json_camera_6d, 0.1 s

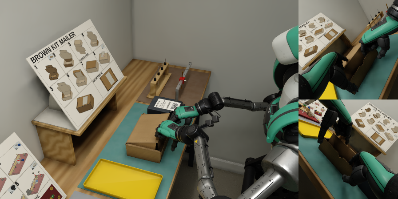R 112 135 1256, -40 77 49, -91 -29 -29, 18, tips 15 24 125, 15 71 126, 6 43 75, -10 41 66, -21 39 60. L 63 158 1150, -25 60 76, 60 72 -37, 62, tips 15 6 124, 17 -97 126, 6 -43 75, -10 -41 66, -21 -39 59. Base. Camera 871, 1 -83 -56
{"right": {"position": [0.112, 0.135, 1.256], "rotation": [0.080, 0.568, -0.819, -0.911, -0.292, -0.291], "gripper": 0.018, "thumb": [0.015, 0.024, 0.125], "index": [0.015, 0.071, 0.126], "middle": [0.006, 0.043, 0.075], "ring": [-0.010, 0.041, 0.066], "little": [-0.021, 0.039, 0.060]}, "left": {"position": [0.063, 0.158, 1.150], "rotation": [0.762, -0.359, 0.538, 0.595, 0.715, -0.366], "gripper": 0.062, "thumb": [0.015, 0.006, 0.124], "index": [0.017, -0.097, 0.126], "middle": [0.006, -0.043, 0.075], "ring": [-0.010, -0.041, 0.066], "little": [-0.021, -0.039, 0.059]}, "base": [0.000, 0.000, 0.000]}

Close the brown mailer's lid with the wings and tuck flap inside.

{"right": {"position": [0.112, 0.135, 1.255], "rotation": [0.090, 0.567, -0.819, -0.938, -0.229, -0.261], "gripper": 0.021, "thumb": [0.015, 0.024, 0.125], "index": [0.015, 0.077, 0.126], "middle": [0.005, 0.043, 0.074], "ring": [-0.010, 0.041, 0.065], "little": [-0.021, 0.039, 0.059]}, "left": {"position": [0.065, 0.159, 1.152], "rotation": [0.767, -0.355, 0.534, 0.593, 0.709, -0.381], "gripper": 0.059, "thumb": [0.015, 0.006, 0.124], "index": [0.019, -0.091, 0.128], "middle": [0.006, -0.043, 0.075], "ring": [-0.010, -0.041, 0.066], "little": [-0.021, -0.039, 0.059]}, "base": [0.000, 0.000, 0.000]}
